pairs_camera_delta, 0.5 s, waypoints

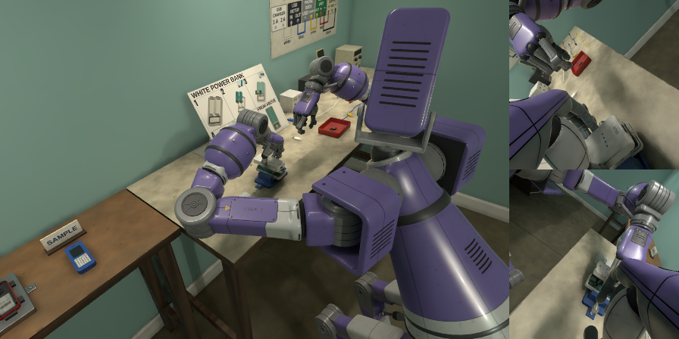R 184 -134 1057, 6 82 57, -65 47 -60, 21, tips 17 22 106, 17 72 108, 6 43 74, -10 40 66. L 53 -30 1006, -10 71 69, -64 48 -59, 41, tips 14 -18 124, 23 -74 125, 7 -74 125, -10 -43 56. Base. Camera 635, -7 -82 -57

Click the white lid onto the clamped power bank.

R: position x=+2 y=-2 z=+1 rotation rx=+0.0 ry=+0.2 rz=-0.2 grip=+1 thumb thumb_x=+0 thumb_y=+0 thumb_z=+0 index index_x=+0 index_y=+0 index_z=+0 middle middle_x=+0 middle_y=+0 middle_z=+0 ring ring_x=+0 ring_y=+0 ring_z=+0 | L: position x=+7 y=+16 z=+25 rotation rx=+0.3 ry=+0.0 rz=-0.1 grip=-15 thumb thumb_x=+4 thumb_y=-44 thumb_z=-17 index index_x=-2 index_y=+24 index_z=-6 middle middle_x=-1 middle_y=+23 middle_z=-8 ring ring_x=+0 ring_y=+0 ring_z=+0 | base forward=+0 left=+0 turn_left=+0.0
